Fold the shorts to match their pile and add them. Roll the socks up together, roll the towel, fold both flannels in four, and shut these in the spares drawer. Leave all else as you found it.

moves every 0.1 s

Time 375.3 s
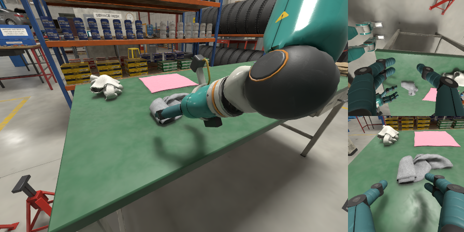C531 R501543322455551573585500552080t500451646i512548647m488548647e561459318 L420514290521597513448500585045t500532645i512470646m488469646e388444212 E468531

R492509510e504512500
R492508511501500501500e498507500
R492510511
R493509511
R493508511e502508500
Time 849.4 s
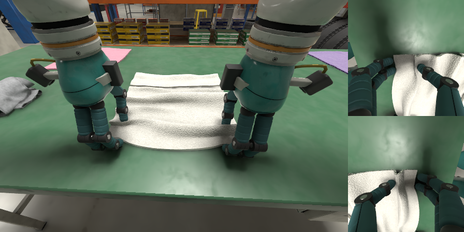C543 R527550287498600504493504400043t500470646i512532647m488527647e579438280 L471550291503600504507496600046t500532645i512465646m488471646e403458278 E500543

R500501504t500505500m500495500 L500501504501500500500t500495500i500504501m500505500e502497501
R500501504501500500500t500505500i500495500m500495500 L500501504t500495500i500505500m500505500
R501501504t500505500i500495500m500495500 L500501504502500500500t500495500m500505500
R501501504502500500500t500505500m500495500 L500502504t500495500i500505500m500505500
R500501503t500505500i500495500m500495500 L500502503t500495500i500505500m500505500
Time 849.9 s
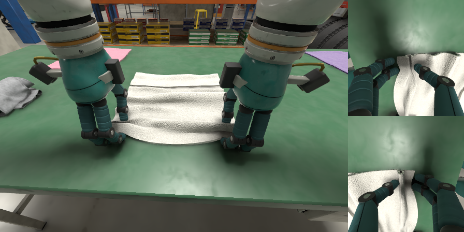C543 R527550289498600506493506400030t500476645i512526646m488520647e579438280 L471550293503600505507495600034t500525645i512468646m488478647e404457278 E500543

R500501503502500500500t500505500m500494500 L500501503502500500500t500495500m500505500
R500501504t500505500i500496500m500494500 L500501504t500495500m500505500
R501501504502500500500t500505500i500496501m500494500 L500502504503500500500t500495500i500504500m500505500
R500501503502500500500t500505500i500496501m500494500e497498500 L500502504503500499500t500495500i500504500m500505500
R500501502502500500500t500505500i500496500m500494499e497498500 L499502503t500495500m500505500
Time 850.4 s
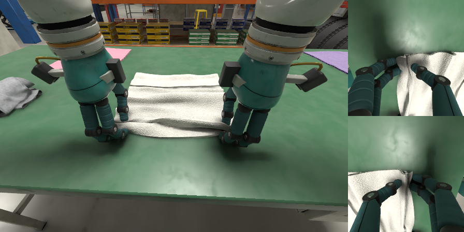C543 R527550290498600509493509401017t500483646i512521647m488513647e578438280 L471550294504600509507491599023t500518646i512473646m488484647e404457279 E500543

R500502502502500500500t500505500i500495500m500494499e499500500 L499502503502500500500t500495500i500504501m500505500
R500501501t500505500i500495500m500494500 Lt500495500i500504501m500506500
Rt500506500m500494500 L499501501t500495500m500506500
R500500500t500506499i500495500m500493499 L499500500t500494499i500504500m500507499
R500499500t500507499i500495500m500492499 Lt500493499i500505500m500508499
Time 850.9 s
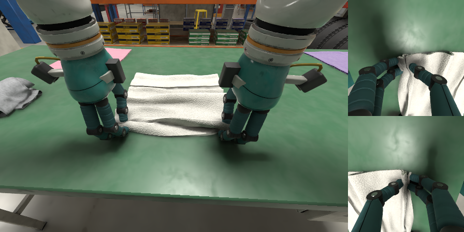C543 R527550291498599511493510401008t500488646i512515647m488510648e578438280 L471550294504599510507490599015t500514646i512477647m488487648e404457278 E500543

Rt500507499i500495500m500492499 L500500501t500498499i500505500m500508499
Rt500502499i500495500m500496498 Li500505500m500503499
Ri500494500 Li500505500
Ri500493499 L499500500i500506500
Ri500493499 Li500506500
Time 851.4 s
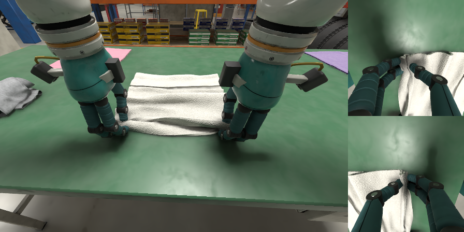C543 R527550291498599511493511401006t500486647i512510647m488509648e578438279 L471550295504599510507490599014t500516647i512482647m488488648e404457278 E500543

Ri500493499 Li500506500
R501500500i500493499 Li500507499
Ri500493499m500497499 Li500508499
Ri500492499 Lt500497499i500508499
Rt500510496i500493497m500492497 Li500508499
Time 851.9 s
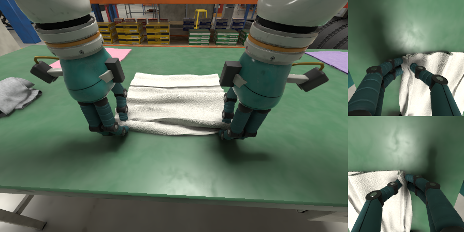C543 R527550291498599511493511401006t500485647i512506648m488509648e578438279 L471550295504599510507490599013t500517647i512486648m488488648e404457278 E500543

Rt500519491i500487493m500485493 Li500509499
Rt500527486i500481489m500479490 Li500507499
Rt500527486i500480489m500479490 Lt500488495i500510495m500510496
R500498502m500480490 L500499501t500479491i500517492m500516493
R500492505500499501500i500481490 L500492504t500472486i500522489m500521490
R500486509 L500486507500500499500
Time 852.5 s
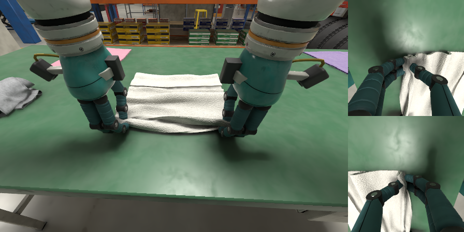C543 R527548292497599511493510401002t500487646i512505647m488507647e579437279 L471548295504599510507490599007t500515646i512489648m488492646e404456278 E500543

R500483510 L500483509t500475487
R500483511500499501500 L500483510500499499500
R501482512 L500482511500499499500
R501482514501500501500 L500482512501499499500i500520490
R500482515502500500500e501488495 L500482514502499500500
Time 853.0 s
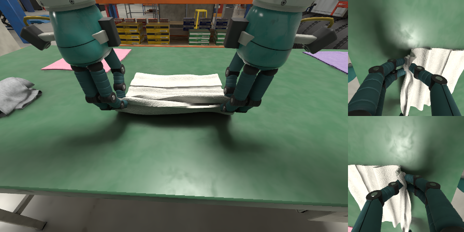C543 R527538298495599511494511401002t500487646i512505647m488507647e583431276 L471538301506599511505489599005t500514646i512490647m488493646e402451276 E500543

R500482515503499500500 L500482514503500500500
R500481517504499500500 L500481515503500500500
R500481518504499500500 L500481517503499500500
R500481519503500499500 L500481518504499500500e502488499
R500481520504500499500 L500482519504499500500
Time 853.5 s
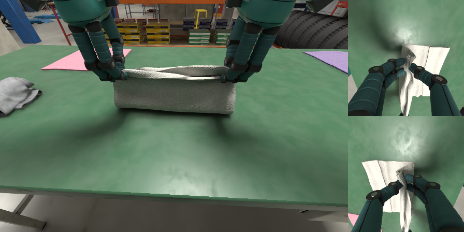C543 R527528308496598517495517402002t500487646i512505647m488507647e584426273 L471528310506598517505483598005t500514646i512490647m488493645e402445276 E500543

R500480520504499500500 L500481520504499500500
R500480521504499500500 L500480520504499500500
R500480522504500500500 L500480520504499500500
R500480522504500500500 L500480520504499500500
R500480522504499500500 L500479521504500500500
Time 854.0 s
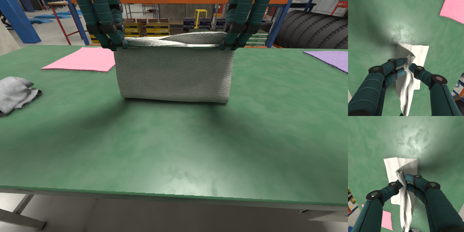C543 R527516320496597524496524403002t500487646i512505647m488507647e584423271 L472516321506597524503476597005t500514646i512490647m488494645e403441275 E500543

R500479521505499500500 L500479521505500500500
R500478521505499500500e497493497 L500479520505499500500
R501478521505500500500e496493497 L500478520505499500500
R500478521505500500500 L500477520505499500500
R500478521505499500500 L500478520505499500500
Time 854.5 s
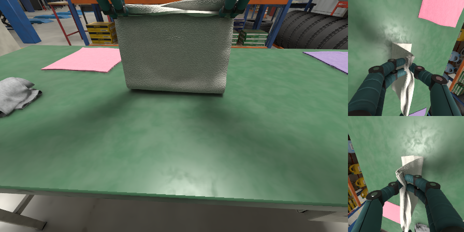C543 R527504332496594533497533406002t500487646i512505647m488507647e583420270 L472504333506594533502467594005t500514646i512491647m488494645e406437275 E500543

R500478521505499500500 L501478520505499500500m500515493
R500477520505500500500 L501477519505500500500
R500477520505500500500 L500477519505500500500
R500477520505499500500 L500477519505499500500
R500477520505499499500 L500477519505499500500
